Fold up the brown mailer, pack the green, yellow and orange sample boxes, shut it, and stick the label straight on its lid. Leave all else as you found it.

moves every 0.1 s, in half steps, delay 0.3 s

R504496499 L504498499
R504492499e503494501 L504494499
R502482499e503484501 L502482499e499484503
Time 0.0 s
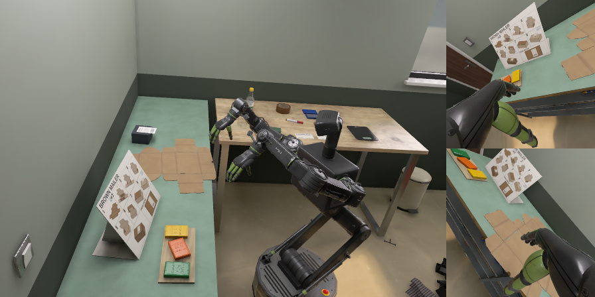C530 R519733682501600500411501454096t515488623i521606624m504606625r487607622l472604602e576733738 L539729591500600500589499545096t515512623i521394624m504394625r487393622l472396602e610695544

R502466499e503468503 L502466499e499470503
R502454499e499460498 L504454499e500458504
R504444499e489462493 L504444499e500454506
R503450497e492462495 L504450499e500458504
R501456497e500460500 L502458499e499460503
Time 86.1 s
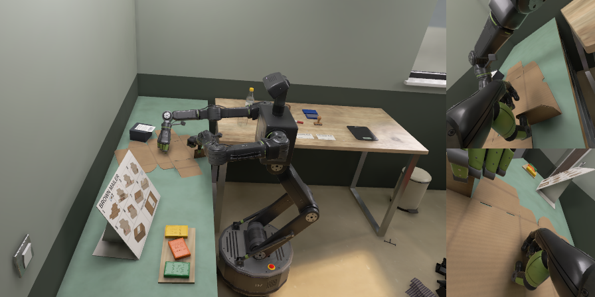C530 R436782718499600499498499400012t517528606i517567607m506544575r490540566l478539560e506723748 L479769712487597520553524419021t517478606i517428608m506456574r490460566l479461560e511713609

L489536526506500502500
L491536520506500504500
L496524510t500501501
L500504500
L507476480498500498500
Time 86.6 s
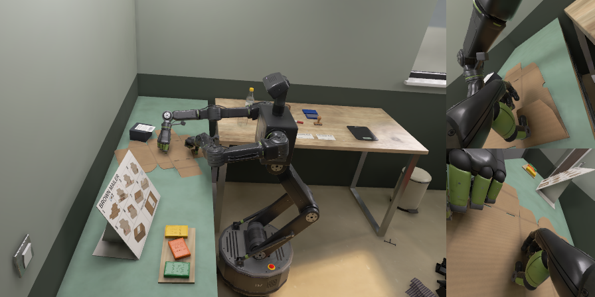C530 R436782719499600499498499400013t517527606i517567608m506544575r490540566l478539560e506723748 L475778721484596525553529420021t516478606i517428608m506456574r490460566l479461560e511723617

L516442459494500496500t501503501e496438462
L525418441490500494500
L529422437486500491500t500501500
L522448457490500494500
Rt499501500 L509480482t500499500
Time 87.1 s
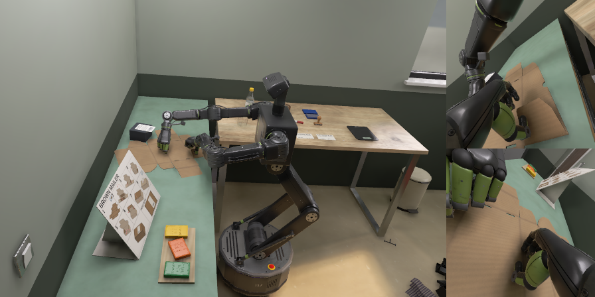C530 R436782718499600499498499400013t518527607i517567608m506544575r490540566l478539560e506723748 L477771716485596523553527420022t517479607i517428608m506456574r490460566l479461560e511713610

hold
hold
hold
hold
hold
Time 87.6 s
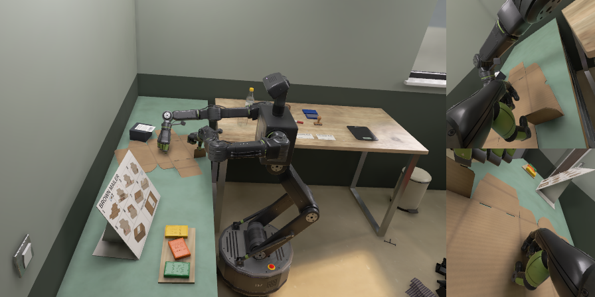C530 R436782718499600498498498400012t517528606i517567608m506544575r490540566l478539560e506723748 L481763708488598518554521419022t517479607i517428608m506456574r490460566l479461560e512706606

Rt501500500
hold
hold
hold
Ri498504504
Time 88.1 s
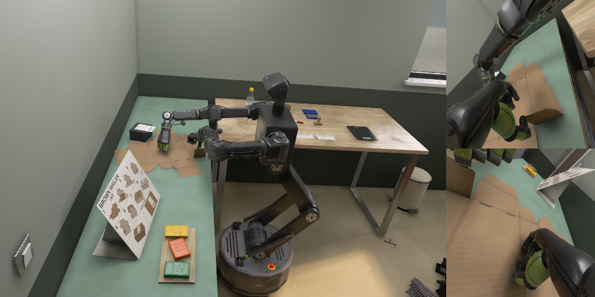C530 R436782718499600498498498400012t517528606i517567608m506544575r490540566l478539560e506723748 L481763708488598517554521419022t517479607i517428608m506456574r490460566l479461560e512706606

hold
Rt500499500
hold
hold
hold
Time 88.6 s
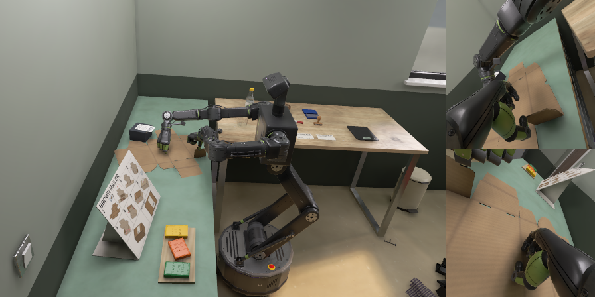C530 R436782718499600498498498400012t517528606i517567607m506544575r490540566l478539560e506723748 L481763708488598517554521419022t517479607i517428608m506456574r490460566l479461560e512706606

Rt500500501
Ri498504505
hold
hold
hold
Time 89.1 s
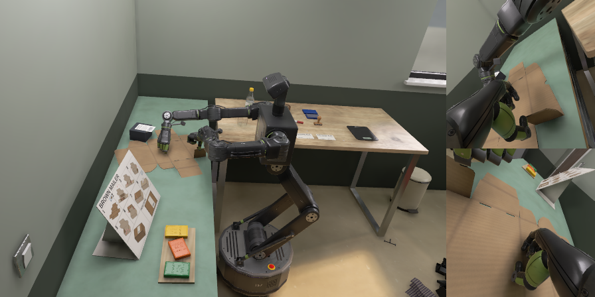C530 R436782718499600499498499400013t517528606i517567607m506544575r490540566l478539560e506723748 L481763708488598517554521419022t517479607i517428608m506456574r490460566l479461560e512706606

L510492504488498499500t500495500i500505500
L520486509478498501500
L525482513474498501500i500505500
L524486511474496501500i500503500
L516506509480496501500t500499500
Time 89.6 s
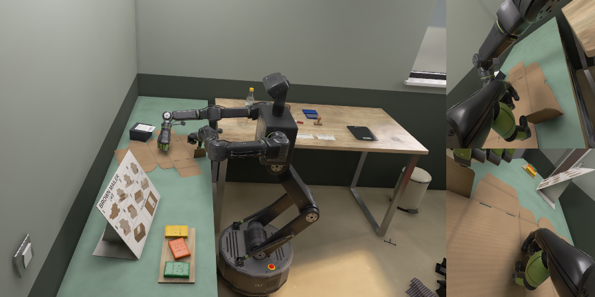C530 R436782718499600499498499400013t517527606i517566608m506544575r490540566l478539560e506723748 L482761708488599512555516418018t517477607i517430608m506456574r490460566l479461560e511702609

L510530506488498499500t500503500e495500530
L506546502t500499499i500504499m500500499r500500499l500500499e495518516
L502550500t500499500i500501500m501500500r500500499l499500500e498526508
Re502512502 L500548498t500497499i500502499m500500499l500500499e498532504
L500538500t501499500i500498500m500500501r500500501l500500501
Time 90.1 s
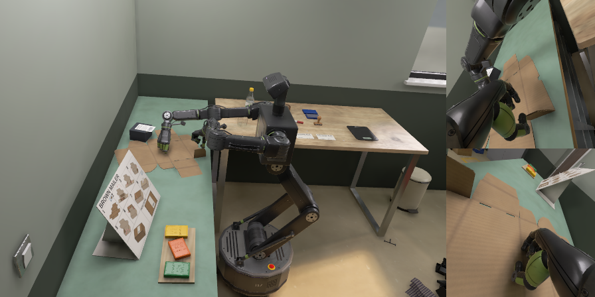C530 R436782718499600499498499400012t517528606i517567608m506544575r490540566l478539560e506722747 L486764710488599494557502418014t517475607i517434608m506456574r490460566l479461560e509699618

L498520500r500500501
hold
L502502500
hold
Li501505500
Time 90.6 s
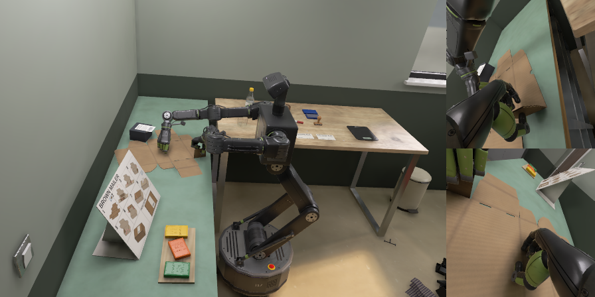C530 R436782718499600499498499400013t517527606i517567608m506544575r490540566l478539560e506723747 L486774710488599494557502418012t518473606i518434608m506457574r490460566l479461560e509704619

hold
Li500505500
Li500505500
Li500505500
Li501505500
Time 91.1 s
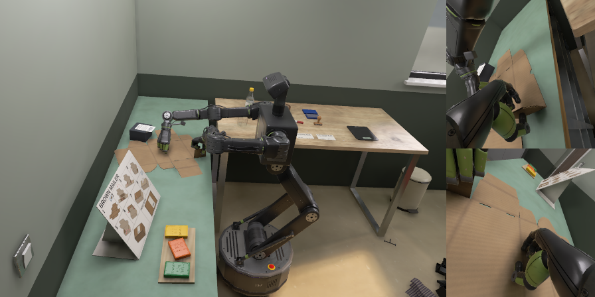C530 R436782718499600499498499400013t517527606i517567608m506544575r490540566l478539560e506723747 L486774710488599494557502418011t518473606i518438608m506457575r490460566l479461560e509704619

Ri499504504 Li501505500
Li501505500
Li500505500
Lt500498499i500501499m500500499l500500499
Lt501492497i501505496m500500497r500500498l500500498
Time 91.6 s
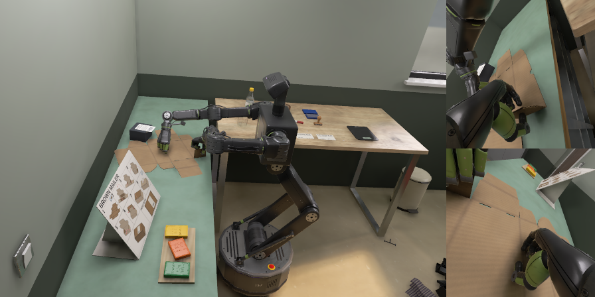C530 R436782718499600499498499400013t517528606i517567608m506544575r490540566l478539560e506723747 L486774710488599494557502418007t517473606i519444608m506457575r490460566l479461560e509704619

Lt501486495i502509493r500500497l501500497
Lt502482492i503513491m500500497r500500497
Li502509494m500500497r500500497l501499497
Rt499500500 Lt502481490i502512494m500500497r500500497
Ll501499498
